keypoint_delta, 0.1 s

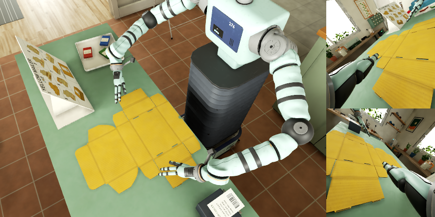R -209 910 727, 23 96 -13, -21 -8 -98, 24, tips 47 87 63, 22 120 82, 3 128 87. L 66 911 305, -10 96 26, 99 9 5, 25, tips 46 -87 63, 22 -120 81, 3 -129 86. Base. Camera 1775, -1 83 56, 100 1 0

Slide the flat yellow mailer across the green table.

R500528501501500505499499496t500500500i500501499m500501498 L501528502495499498504500499t500500500i500500500m500500500 B500500500
